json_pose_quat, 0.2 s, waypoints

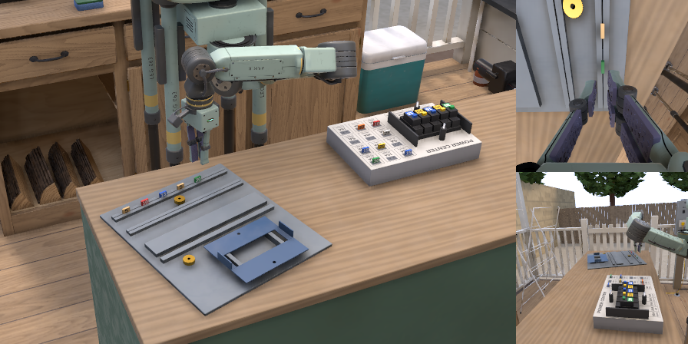R 508 -199 950, 0 0 -100, -97 -25 0, 14. Base. Camera 2031 -745 2005, -75 34 -56, 41 91 2
{"arm": {"position": [0.508, -0.199, 0.950], "rotation": [0.000, -0.792, 0.611, 0.003], "gripper": 0.014}, "base": [0.000, 0.000, 0.000]}

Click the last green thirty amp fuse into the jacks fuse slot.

{"arm": {"position": [0.509, -0.211, 0.924], "rotation": [0.000, -0.794, 0.608, -0.002]}}
